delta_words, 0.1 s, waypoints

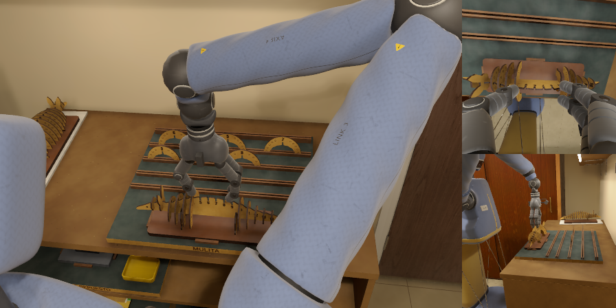R -79 758 755, 5 100 1, 99 -5 -15, 76, tips 0 -50 177, 15 48 178, -15 48 178. Base. Camera 905, -2 65 76, 100 4 0

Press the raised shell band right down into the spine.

R right 1 down 2 near 1 tipright 1 open 1t500499500i500500500m500500500 B500500500
